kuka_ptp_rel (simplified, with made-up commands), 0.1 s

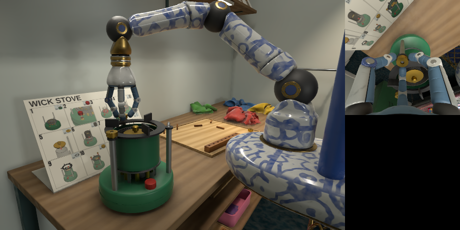R joints 2 47 62 83 -41 74 -134, 482 302 224, -1 1 -100, -95 -30 0, 32, tips 0 -24 147, 20 12 147, -20 12 146. Torso joints 575. Base. Camera -51 717 394, 60 -76 -25, -78 -63 1

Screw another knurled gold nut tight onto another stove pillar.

PTP_REL {A1 0.16, A2 -0.03, A3 0.19, A4 0.18, A5 -0.18, A6 -0.12, A7 -1.14}
GRIP(31.5)
